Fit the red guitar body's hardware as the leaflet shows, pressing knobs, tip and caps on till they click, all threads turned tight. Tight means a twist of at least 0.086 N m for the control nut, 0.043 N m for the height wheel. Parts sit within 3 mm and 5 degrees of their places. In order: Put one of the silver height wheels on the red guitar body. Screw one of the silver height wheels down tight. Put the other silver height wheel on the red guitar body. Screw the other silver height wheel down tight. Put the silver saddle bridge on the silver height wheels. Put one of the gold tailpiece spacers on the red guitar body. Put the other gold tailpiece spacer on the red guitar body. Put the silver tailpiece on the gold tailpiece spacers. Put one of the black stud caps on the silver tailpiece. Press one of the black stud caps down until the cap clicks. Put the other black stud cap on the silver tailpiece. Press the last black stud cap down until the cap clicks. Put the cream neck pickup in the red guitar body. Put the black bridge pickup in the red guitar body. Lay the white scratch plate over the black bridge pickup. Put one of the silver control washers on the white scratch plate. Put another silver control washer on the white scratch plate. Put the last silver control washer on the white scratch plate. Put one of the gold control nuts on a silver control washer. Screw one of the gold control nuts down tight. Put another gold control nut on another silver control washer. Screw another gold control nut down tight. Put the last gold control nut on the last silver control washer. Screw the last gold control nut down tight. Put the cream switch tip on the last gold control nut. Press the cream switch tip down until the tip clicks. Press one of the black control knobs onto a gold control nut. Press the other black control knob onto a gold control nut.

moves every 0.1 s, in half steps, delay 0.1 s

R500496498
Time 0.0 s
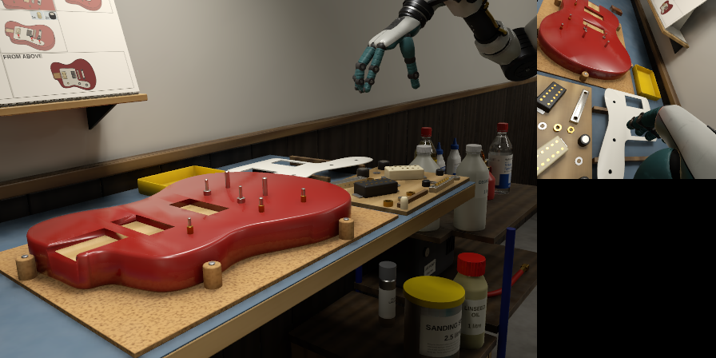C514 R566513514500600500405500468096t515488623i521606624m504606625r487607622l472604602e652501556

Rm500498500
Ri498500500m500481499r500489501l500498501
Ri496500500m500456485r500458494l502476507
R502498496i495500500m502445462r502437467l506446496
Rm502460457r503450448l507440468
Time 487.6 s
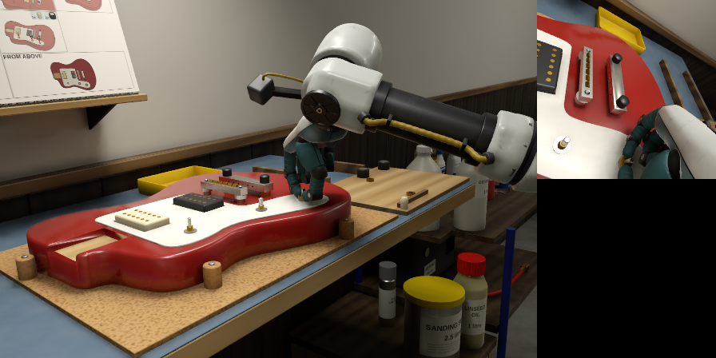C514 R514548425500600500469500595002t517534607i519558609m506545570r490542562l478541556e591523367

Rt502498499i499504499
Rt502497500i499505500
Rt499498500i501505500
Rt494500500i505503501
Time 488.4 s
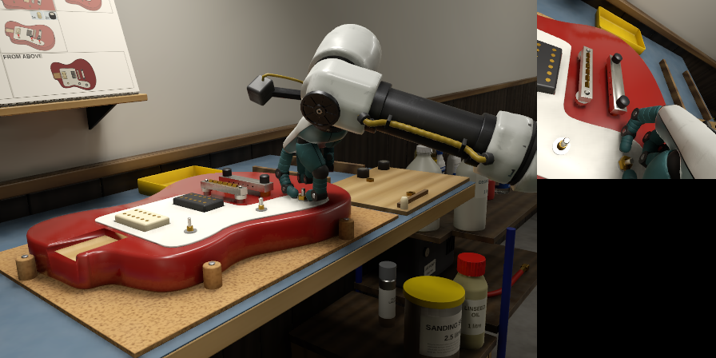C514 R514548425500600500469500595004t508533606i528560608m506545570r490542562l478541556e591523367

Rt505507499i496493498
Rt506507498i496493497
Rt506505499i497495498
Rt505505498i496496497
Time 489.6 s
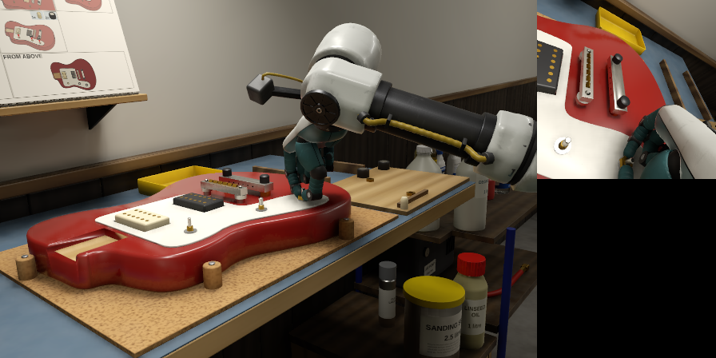C514 R514548425500600500469500595003t517534606i518558609m506545570r490542562l478541556e591523367

Rt502497499i499505499
Rt501497500i500505500
Rt496499500i504503500
Rt491501500i508499500
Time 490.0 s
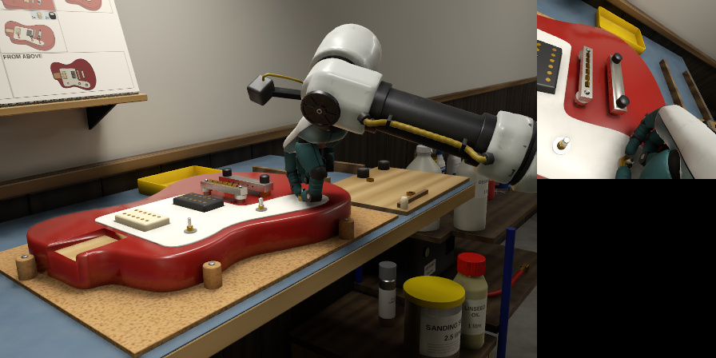C514 R514548425500600500469500595008t518531606i518563608m506545570r490542562l478541556e591523367

Rt489502500i509496500
Rt492503500i506495500
Rt498504500i501495499
Rt503506499i497493498
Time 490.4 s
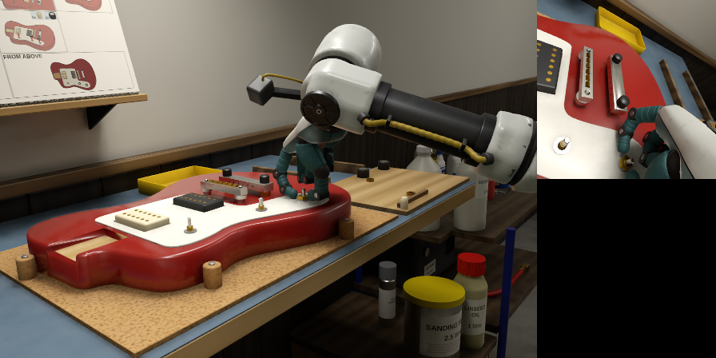C514 R514548425500600500469500595002t507534606i528558608m506545570r490542562l478541556e591523367

Rt506508498i496492497
Rt506505499i497495498
Ri497496498
Rt506504498i496496497
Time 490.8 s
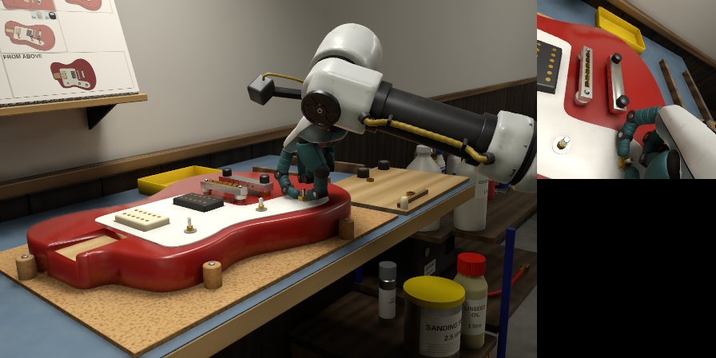C514 R515548425500600500469500595000t509536607i526555608m506545570r490542562l478541556e591523367

Rt506504497i496496497
Rt507504497i496496497
Rt507505497i496496497
Rt507505497
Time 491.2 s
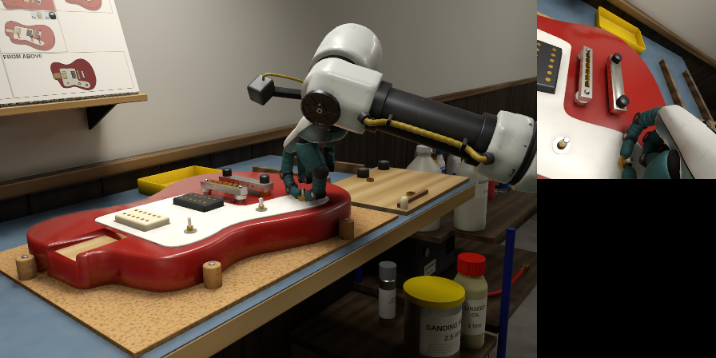C514 R515548425500600500469500595002t513535607i521557609m506545570r490542562l478541556e591523367

Rt506505497i498495497
hold
Rt503499500i499501500
Rt503498500i499504500
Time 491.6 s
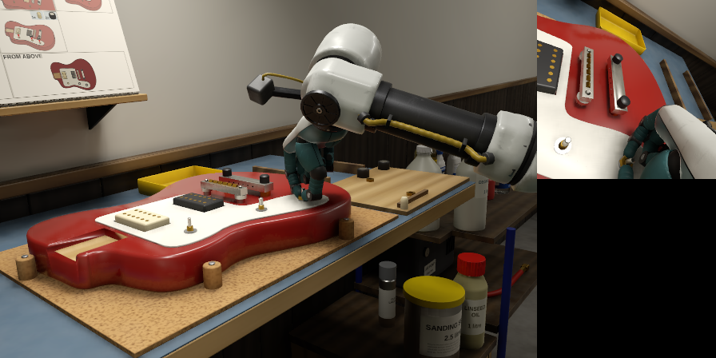C514 R514548425500600500469500595002t517534606i518558609m506545570r490542562l478541556e591523367

Rt502497500i499505500
Rt498498500i502504500
Rt493499500i506501500
Rt490501500i510498499
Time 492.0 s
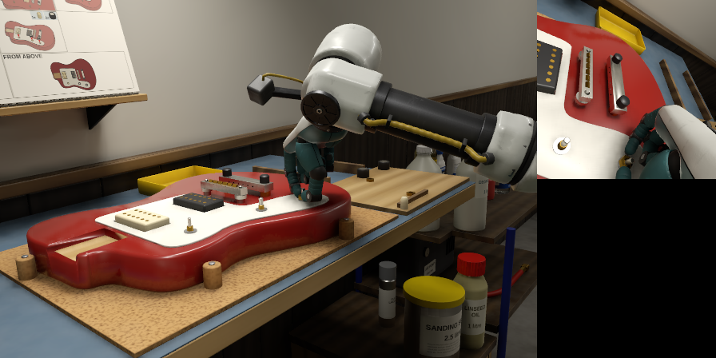C514 R514548425500600500469500595007t516531606i521562609m506545570r490542562l478541556e591523367

Rt490502500i508496500
Rt496504500i504495499
Rt501506499i498493499
Rt505508499i495492498
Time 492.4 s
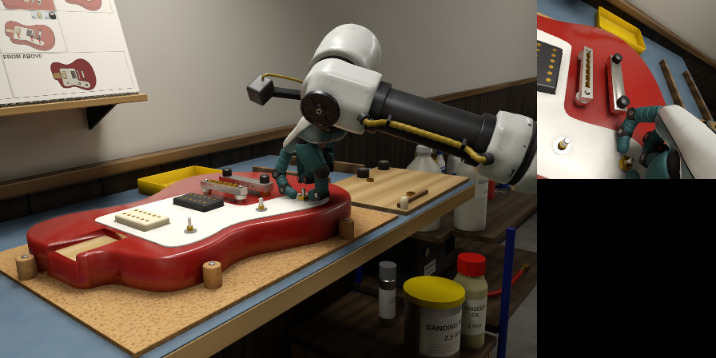C514 R514548425500600500469500595001t508535606i528557608m506545570r490542562l478541556e591523367

Rt506506499
hold
Rt506505498i497496497
hold
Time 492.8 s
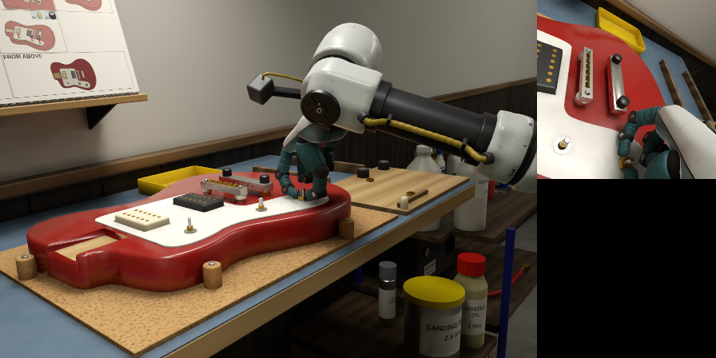C514 R514548425500600500469500595000t510536607i525556609m506545570r490542562l478541556e591523367

Rt506504497i496496496
Rt507505497i496496497
Rt507505497i496495497
Rt506506497i497495497
